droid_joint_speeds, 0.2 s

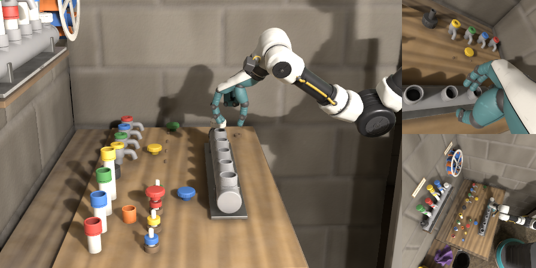R joints 21 26 107 2 -97 40, 491 -420 154, 1 0 -100, 74 -67 1, 40, tips 15 19 125, 24 75 125, 6 75 126, -10 40 66, -22 39 60. Torso joints 357. Base. Camera 829 784 552, -20 -92 -33, -98 21 0

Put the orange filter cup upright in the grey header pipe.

[0.34, -1.06, -0.10, -1.37, -0.43, 0.08, 0.57, 0.000, 0.000, 0.000, 0.000, 0.000, 0.000, 0.000, 0.000, 0.000, 0.000, 0.000, 0.000, 0.000, 0.000, 0.000, 0.000, 0.000, 0.000, 0.00]
